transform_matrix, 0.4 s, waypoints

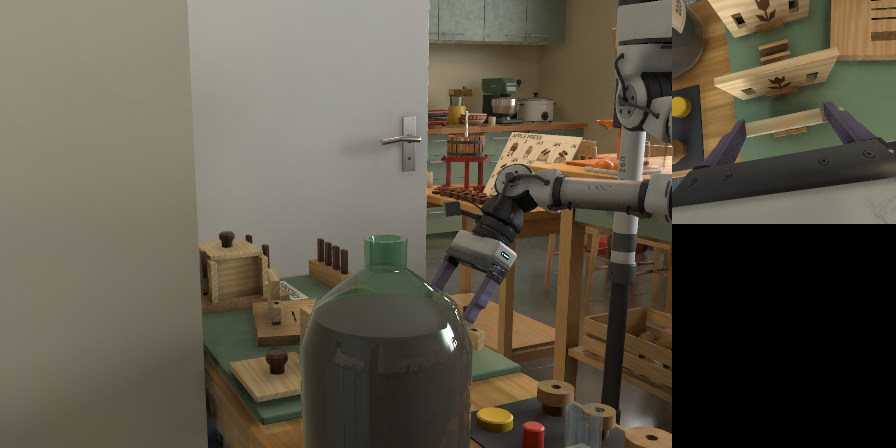R 673 2 88, 58 -1 -81, -2 -100 0, 104. Base. Camera 1323 931 432, -43 -89 -18, -90 43 -1
matrix: 0.812 -0.025 0.584 0.673 -0.021 -1.000 -0.013 0.002 0.584 -0.002 -0.812 0.088; gripper: 0.104
base: 0.000 0.000 0.000

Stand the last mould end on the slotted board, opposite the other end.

matrix: 0.812 -0.024 0.583 0.673 -0.021 -1.000 -0.013 0.002 0.584 -0.002 -0.812 0.089; gripper: 0.081
